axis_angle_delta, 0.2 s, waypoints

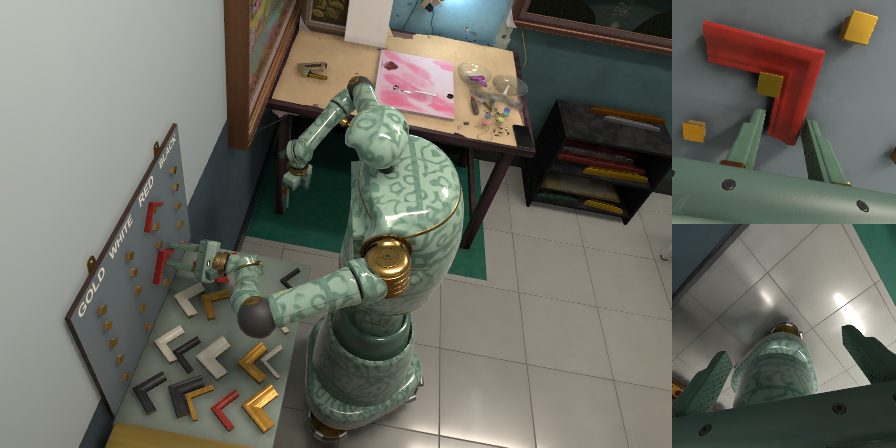R 300 -377 -8, 0 1 -100, -56 -83 0, 110. L 625 76 178, 99 -14 0, -9 -70 70, 38. Base. Camera 322 1000 1389, -9 -67 -74, -99 0 12

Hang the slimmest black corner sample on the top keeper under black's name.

right position: 0.0 0.0 0.0
left position: -1.6 0.2 0.0; rotation: -0.05 0.95 0.30 1.7
base: 0.0 0.0 0.0
